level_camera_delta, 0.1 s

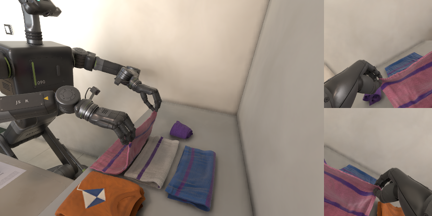R -84 339 512, 49 87 7, 85 -46 -27, 0, tips 17 43 123, 22 58 126, 4 57 125, -13 51 122, -28 53 109. L -7 338 757, 38 87 -30, -85 46 26, 0, tips 16 -46 122, 22 -60 126, 4 -51 123, -13 -51 122, -28 -53 109. Base. Camera 1304, 4 40 92, 100 -9 0

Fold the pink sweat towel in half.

R511508497500500499500t501517492i499487494m500495497r500500500l500500500 L511508496500500499500t502485493i498516494m500500500r500500500l500500500 B500500500
